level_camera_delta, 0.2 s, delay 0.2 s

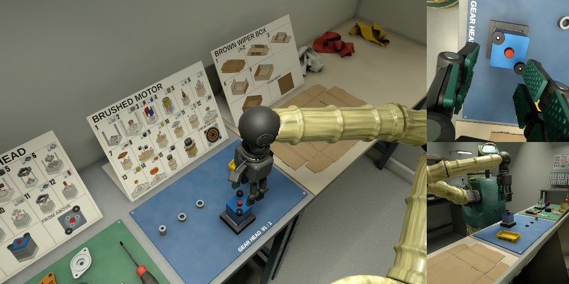R 97 711 482, -1 100 0, -55 -1 84, 50. Camera 890, 1 74 67, 100 -1 0

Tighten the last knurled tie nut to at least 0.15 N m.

R520478522500500500500
